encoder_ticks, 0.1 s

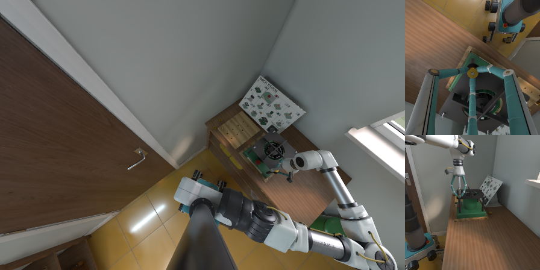R joints 37 88 -41 123 -94 87 153, 337 -363 198, 0 0 -100, 47 88 0, 21, tips 0 -17 198, 15 9 199, -14 9 199. Torso joints 437. Base. Camera 32 11 1137, 34 15 -93, 39 -92 -1
2465,3052,1581,3450,977,3036,3784,21,0,-17,198,15,9,199,-14,9,199,437,0,0,2048

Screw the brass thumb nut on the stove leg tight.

2464,3053,1584,3451,980,3037,3900,22,0,-18,198,16,9,199,-15,9,199,437,0,0,2048
